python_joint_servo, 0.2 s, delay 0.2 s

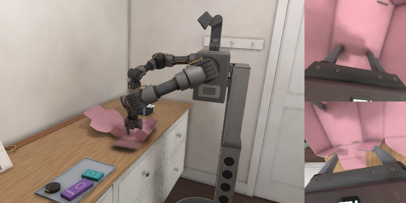R joints 86 4 -112 68 -70 10 65, 553 -81 108, -10 0 -100, 100 0 -10, 110. L joints 63 21 -91 82 -58 -12 54, 505 75 17, 1 -34 -94, -100 -1 0, 80. Torso joints 874. Base. Camera -19 1547 708, 26 -92 -28, -96 -28 4
right.servo_j([1.509, 0.070, -1.950, 1.191, -1.228, 0.173, 1.140])
right.gripper.move(0.110)
left.servo_j([1.105, 0.371, -1.584, 1.435, -1.015, -0.205, 0.937])
left.gripper.move(0.080)
torso.move(0.874)
base.move(0.000, 0.000, 0.000)

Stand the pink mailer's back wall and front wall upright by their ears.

right.servo_j([1.510, 0.140, -1.958, 1.468, -1.180, 0.039, 1.332])
left.servo_j([1.092, 0.361, -1.594, 1.405, -0.997, -0.207, 0.915])
